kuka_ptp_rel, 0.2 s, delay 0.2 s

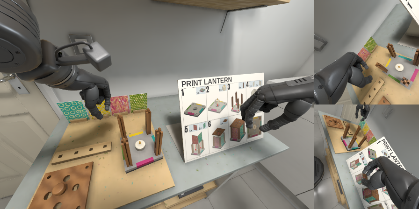R joints 134 85 -71 118 121 -93 0, 356 -318 207, 0 0 -100, 71 71 0, 14, tips 15 32 125, 24 61 126, 6 61 125, -10 40 66, -22 39 60. L joints 141 40 -91 113 94 -80 60, 479 88 195, -1 0 -100, -96 28 1, 13, tips 15 -27 124, 15 -66 125, 6 -44 74, -10 -40 66, -21 -39 59. Torso joints 130. Base. Head -10 21. Camera 214 -18 397, 80 -17 -58, -18 -98 4

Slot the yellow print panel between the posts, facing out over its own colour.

R: GRIP(13.7)
L: PTP_REL {A1 -0.88, A2 -0.43, A3 -1.52, A4 -3.61, A5 -2.61, A6 -0.75, A7 1.00}
L: GRIP(12.9)
